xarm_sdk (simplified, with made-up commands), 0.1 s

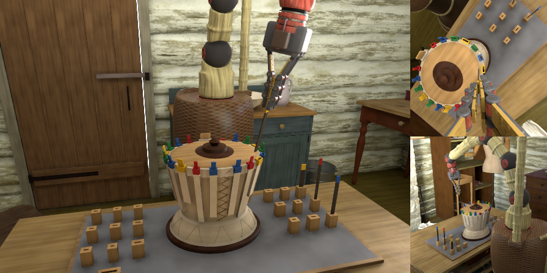R 610 -182 415, -15 -12 -98, 87 45 -19, 2. Base. Camera 1141 -642 551, -84 44 -32, 47 88 0
arm.set_servo_cartesian([610.1, -181.9, 414.8, -169.1, 2.1, 117.8])
arm.set_gripper_position(11)
base.move(0.0, 0.0, 0.0)

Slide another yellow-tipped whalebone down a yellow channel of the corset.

arm.set_servo_cartesian([614.4, -179.9, 411.1, -169.1, 2.2, 117.6])
arm.set_gripper_position(0)
base.move(-0.1, -0.1, 0.0)
